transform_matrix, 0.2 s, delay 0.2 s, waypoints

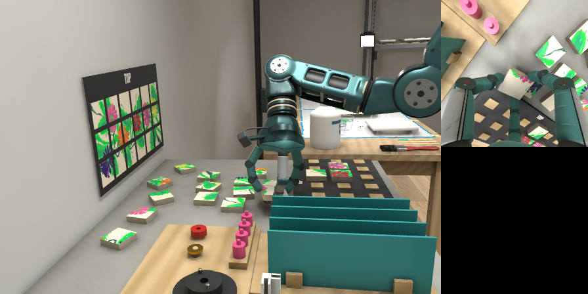R 500 -34 58, 12 -1 -99, 21 -98 3, 50, tips 0 -30 151, 31 18 152, -30 17 152. Base. Camera 457 713 366, 19 -94 -27, -98 -19 -5
matrix: 0.971 0.210 0.116 0.500 0.212 -0.977 -0.010 -0.034 0.112 0.034 -0.993 0.058; gripper: 0.050; thumb: 0.000 -0.030 0.151; index: 0.031 0.018 0.152; middle: -0.030 0.017 0.152
base: 0.000 0.000 0.000

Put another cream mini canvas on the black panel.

matrix: 0.683 0.468 0.561 0.478 0.643 -0.749 -0.160 -0.090 0.345 0.470 -0.813 0.086; gripper: 0.036; thumb: 0.000 -0.023 0.149; index: 0.015 0.008 0.146; middle: -0.014 0.008 0.146
